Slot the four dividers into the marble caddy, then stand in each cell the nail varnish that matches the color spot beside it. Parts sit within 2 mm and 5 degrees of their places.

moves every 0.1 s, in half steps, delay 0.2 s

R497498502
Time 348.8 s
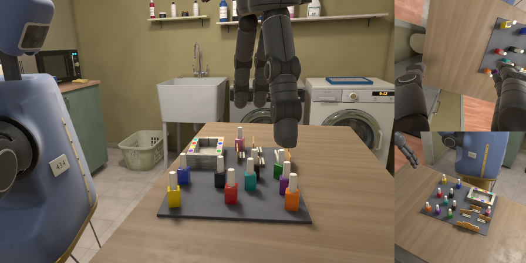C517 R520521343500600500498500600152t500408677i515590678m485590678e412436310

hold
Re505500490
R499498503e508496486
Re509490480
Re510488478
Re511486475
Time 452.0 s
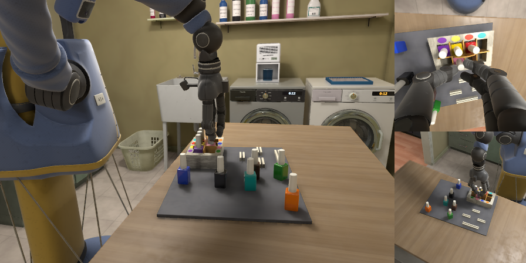C517 R510563455504599513531486594005t500485676i515515678m485511677e423444378

Rt500497500i500502500m500503500
Rt500496500i500503500m500504500
R498502501t500495500i500504500m500505500
hold
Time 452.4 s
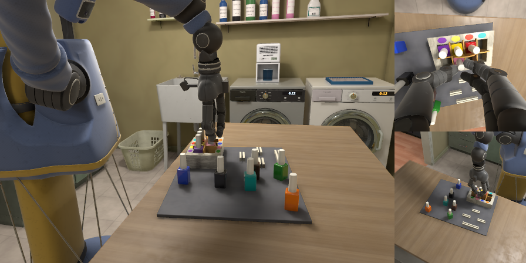C517 R510563455504599513531486594008t500484676i515516678m485513677e423444378

Rm500503500
R498496504m500503501
hold
Rt500498500i500502499m500504501
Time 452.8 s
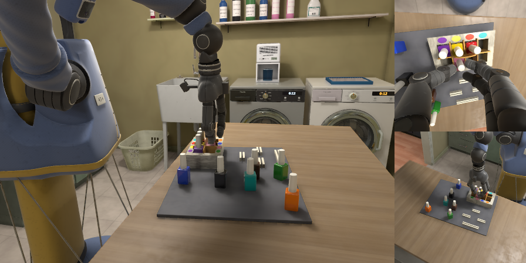C517 R510563455504599513531486594016t500479676i515520678m485517677e423444378

R498488501i500502500
R498474501
R498458504i500501500
R497450502e483492503
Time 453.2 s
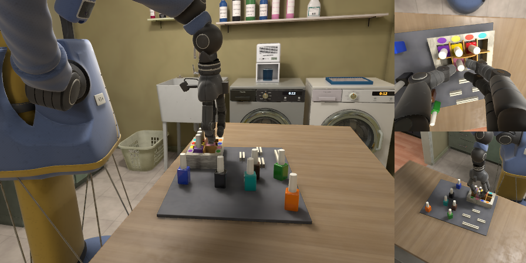C517 R510562455504599513531486594020t500478676i515521678m485521678e422443379

R492456491498496501500e479498496
R486466476498488501500e471506487
R474476453500476500500e454514474
R461484432500466500500e442522465
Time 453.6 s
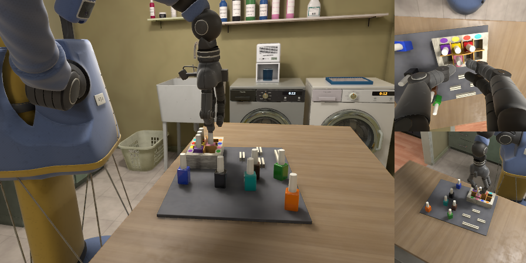C517 R509553454504599513529487595021t500478676i515522678m485521678e417442378

R453490419500460500500
R450498413498458501500
R452504417498458501500
R456510424497460502500e449506489
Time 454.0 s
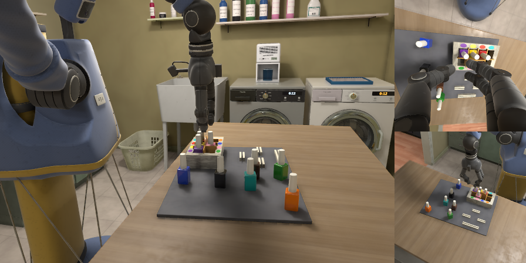C517 R501551439501599515504485599021t500478676i515522678m485521678e402448370

R463518436497468502500e457484507
R472522454497478502500e472484508
R483520475498488501500
R494518490498494501500
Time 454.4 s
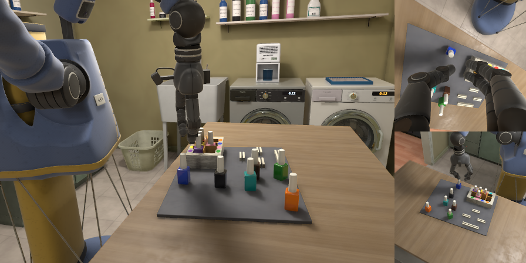C517 R492554424497599514479486597021t500478676i515522678m485521678e393448369

hold
hold
hold
hold
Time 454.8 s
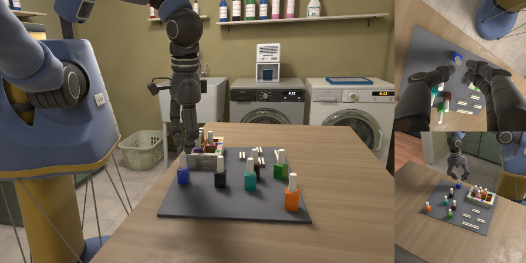C517 R491558421496599514475486596021t500478676i515522678m485521678e393448369

R496506500499502498500
R497516499
R497526499499502498500
R498530501
